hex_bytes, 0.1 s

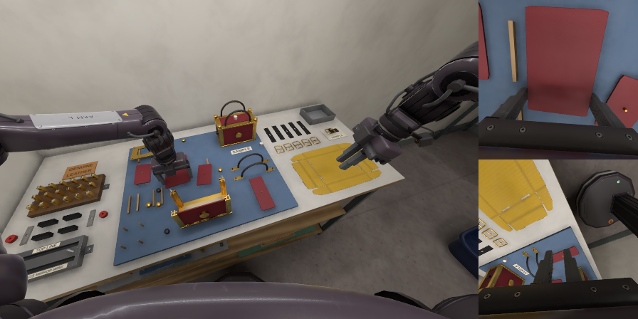R 300 373 302, -34 94 3, -9 0 -100, 17. L -251 564 373, 0 100 0, 96 0 30, 98. Base. Head 0 50. Camera 588, 0 77 64, 100 0 0

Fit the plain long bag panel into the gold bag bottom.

7E08018058027FE7E1D8B8018027D980080080033D800800800800800
